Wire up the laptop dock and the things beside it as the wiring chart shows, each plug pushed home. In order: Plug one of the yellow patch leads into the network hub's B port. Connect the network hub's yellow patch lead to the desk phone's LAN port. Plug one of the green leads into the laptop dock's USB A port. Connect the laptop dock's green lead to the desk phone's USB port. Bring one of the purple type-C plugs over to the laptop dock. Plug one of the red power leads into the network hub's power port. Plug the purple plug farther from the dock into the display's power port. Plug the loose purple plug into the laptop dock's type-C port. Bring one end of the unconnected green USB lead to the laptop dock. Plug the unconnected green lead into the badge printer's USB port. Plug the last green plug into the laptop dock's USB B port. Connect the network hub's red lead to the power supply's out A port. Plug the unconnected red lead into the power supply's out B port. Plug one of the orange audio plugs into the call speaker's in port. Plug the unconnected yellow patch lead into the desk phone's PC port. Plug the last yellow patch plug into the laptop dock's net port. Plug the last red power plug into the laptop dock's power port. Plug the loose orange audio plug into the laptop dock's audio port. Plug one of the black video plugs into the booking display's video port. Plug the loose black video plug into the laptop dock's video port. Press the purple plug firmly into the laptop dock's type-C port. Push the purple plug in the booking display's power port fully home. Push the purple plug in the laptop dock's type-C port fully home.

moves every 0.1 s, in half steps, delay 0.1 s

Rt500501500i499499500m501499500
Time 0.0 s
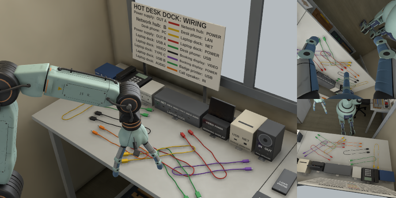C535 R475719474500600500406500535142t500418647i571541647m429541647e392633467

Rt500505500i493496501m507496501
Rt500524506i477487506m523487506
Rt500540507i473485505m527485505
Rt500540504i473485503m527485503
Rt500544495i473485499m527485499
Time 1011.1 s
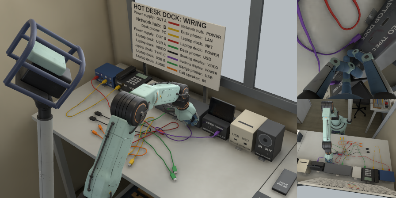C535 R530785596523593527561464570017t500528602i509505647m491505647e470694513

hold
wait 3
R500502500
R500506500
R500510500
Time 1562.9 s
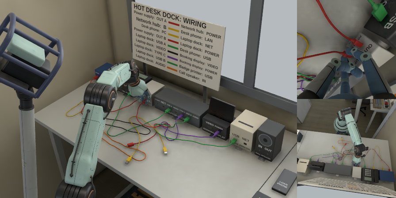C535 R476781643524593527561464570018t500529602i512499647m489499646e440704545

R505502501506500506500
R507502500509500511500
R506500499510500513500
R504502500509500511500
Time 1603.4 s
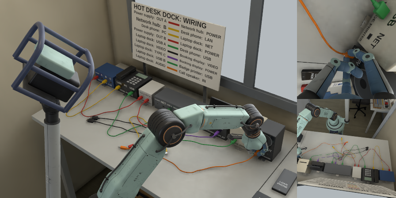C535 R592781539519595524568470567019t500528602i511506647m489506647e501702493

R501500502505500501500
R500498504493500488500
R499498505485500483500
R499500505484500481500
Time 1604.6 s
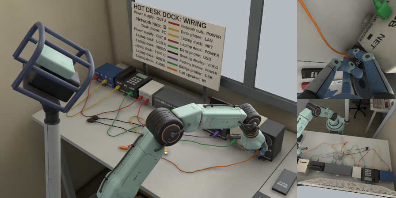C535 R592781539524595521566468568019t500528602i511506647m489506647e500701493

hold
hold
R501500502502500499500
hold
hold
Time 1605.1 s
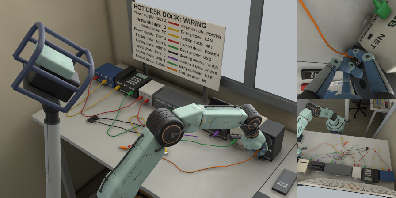C535 R592781539524595522567468567019t500529602i511506647m489506647e500701493

hold
R500498500502500499500
R500498500503500498500
R498500501503500498500
hold
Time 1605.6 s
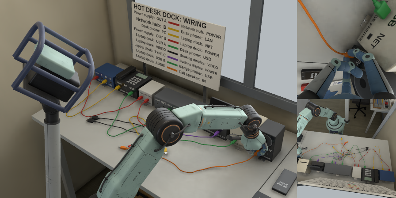C535 R592781539524594523566467567019t500528602i511506647m489506647e500700493

R500498500
hold
hold
Ri506503500m494503500
Ri510506500m490506500
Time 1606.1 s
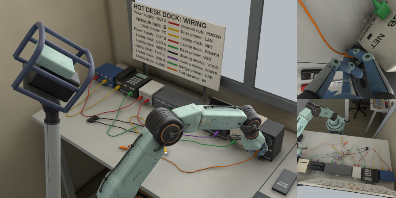C535 R592781539525594523566466567020t500529602i511506647m489506647e499700493

Ri512507499m488507499
Ri508505500m492505500
Ri500500501m500500501
Ri496498500m504498500
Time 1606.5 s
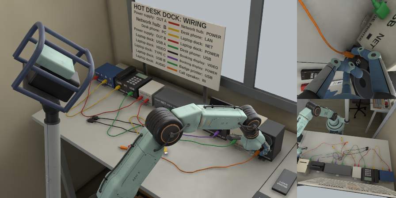C535 R592781539525594523566466567036t500528602i522512646m479512646e499700493

Ri495497500m505497500
hold
hold
hold
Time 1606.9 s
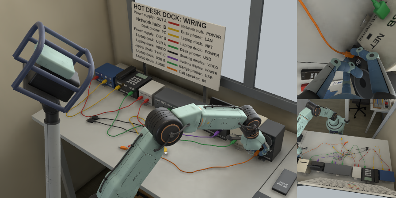C535 R592781539525594523566466567029t500529602i517510646m483510647e499700493

R493502492500496500500
R486504485500490500500
R485504483499488503500
R490504487499490503500
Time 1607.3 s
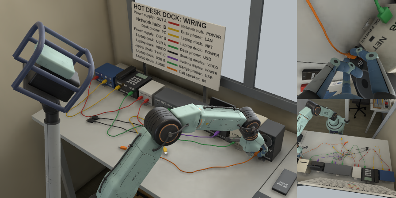C535 R590781537524594525563466570029t500529602i517509646m483510647e498699492

hold
R499500498
hold
hold
Ri492496500m508495500
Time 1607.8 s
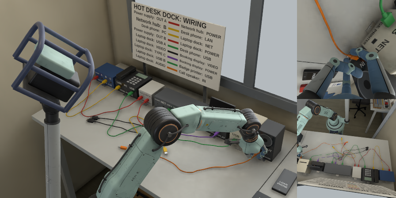C535 R589782536522594525561467572029t500529602i517509646m483510647e498698491

Ri490495500
hold
hold
hold
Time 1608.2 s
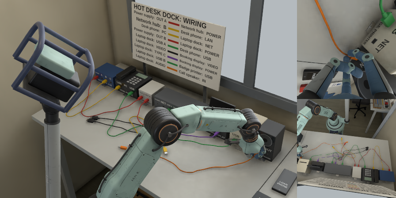C535 R590782536522594525561467572017t500529602i509506647m490505647e498698491

hold
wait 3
R501500502
R502500503
R505498504
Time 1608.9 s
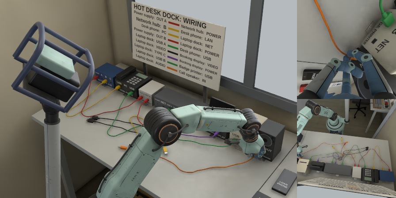C535 R590782536522594525561467572017t500529602i508505647m490505647e498698491

R507498505
R508500507i499500500
R508500507m501502499
R509500508500500500500i498502500m502505500
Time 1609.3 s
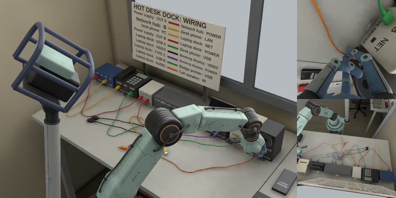C535 R591782537522594525561467572015t500528602i508503646m491502647e499699492

R511500510i497505500m503509500
R512500512i496509501m503513501
R510500513i495513502m504517502
R511500515i494518502m504521503
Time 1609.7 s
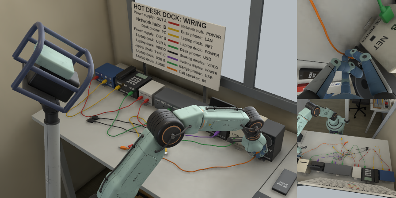C535 R592782538521595524561468572014t500529602i508499646m491500645e501701492

R514500515
R513502514
hold
hold
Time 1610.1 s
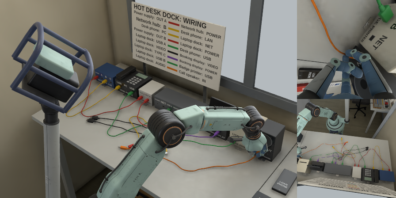C535 R592782538521595524561468572014t500529602i508501647m492502646e502702493

R501502502
R492502491
R489504485
R490502487
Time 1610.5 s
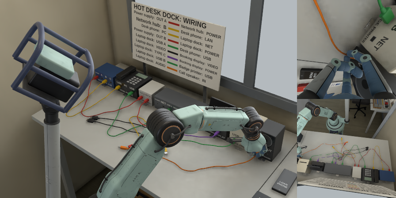C535 R591782537521595524561468572018t500528602i507508648m492508648e500700492

R493500492i500487495m499488496
Ri502478493m499477493
Ri500485496m499479494
Ri499499499m501498499
